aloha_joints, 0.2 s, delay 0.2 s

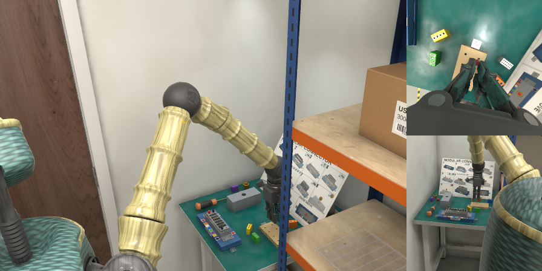R joints 134 16 -49 101 38 -43 81, 550 -724 72, 0 0 -100, 39 -92 0, 7. Torso joints 562. Camera -611 -378 1009, 90 -6 -43, -10 -99 -6
[2.339, 0.279, -0.858, 1.760, 0.668, -0.754, 1.411, 0.07, 0.562]

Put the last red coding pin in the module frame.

[2.464, 0.241, -0.795, 1.864, 0.525, -0.699, 1.116, 0.00, 0.562]
